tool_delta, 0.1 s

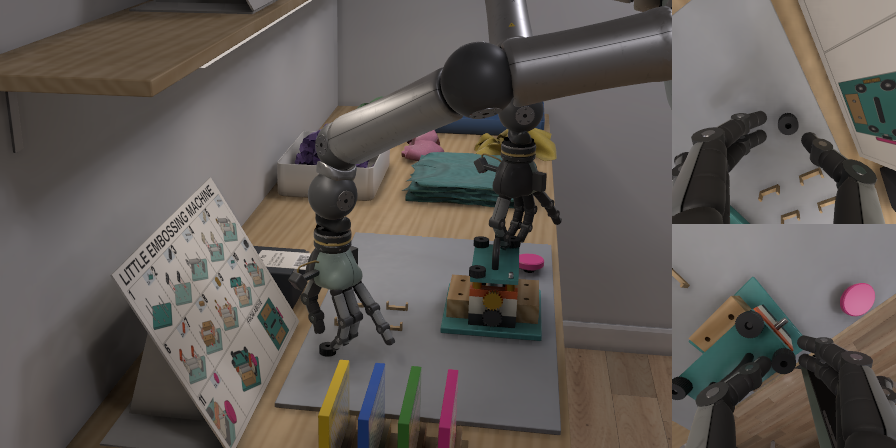R 316 631 1604, 1 100 1, 72 -1 69, 31, tips 0 -24 144, 23 24 146, 0 25 147, -23 102 129. L -10 715 1403, -1 100 0, -72 0 69, 40, tips 0 29 145, 23 -28 147, 0 -28 147, -23 -103 129. Base. Camera 765, 0 35 94, 100 1 0

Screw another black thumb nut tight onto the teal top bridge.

R499500500501500440491t500504500i500495500m500494500r500500500 L501501500500500500499t500500500i500500500m500500500r500500500 B500500500
